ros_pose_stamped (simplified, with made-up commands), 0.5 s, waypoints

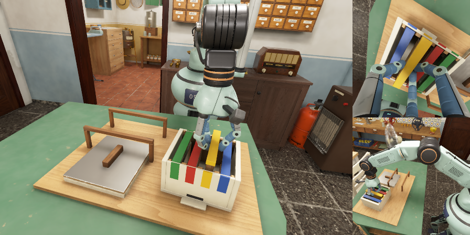R 646 37 134, 2 7 -100, -17 -98 -8, 16, tips 0 -22 147, 10 9 143, -9 9 144. Base. Camera 1016 -17 391, -88 -9 -47, -14 99 7
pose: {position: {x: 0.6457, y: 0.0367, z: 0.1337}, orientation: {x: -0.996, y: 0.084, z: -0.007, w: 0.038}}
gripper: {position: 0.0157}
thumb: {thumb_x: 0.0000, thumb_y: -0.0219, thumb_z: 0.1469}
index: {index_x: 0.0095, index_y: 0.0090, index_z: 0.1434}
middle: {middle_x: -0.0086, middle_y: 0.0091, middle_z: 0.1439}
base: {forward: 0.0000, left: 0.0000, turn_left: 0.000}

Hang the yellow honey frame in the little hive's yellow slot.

pose: {position: {x: 0.6456, y: 0.0362, z: 0.1246}, orientation: {x: -0.996, y: 0.084, z: -0.010, w: 0.040}}
gripper: {position: 0.0005}
thumb: {thumb_x: 0.0000, thumb_y: -0.0095, thumb_z: 0.1418}
index: {index_x: 0.0058, index_y: 0.0023, index_z: 0.1401}
middle: {middle_x: -0.0046, middle_y: 0.0013, middle_z: 0.1401}
base: {forward: -0.0001, left: -0.0002, turn_left: 0.000}
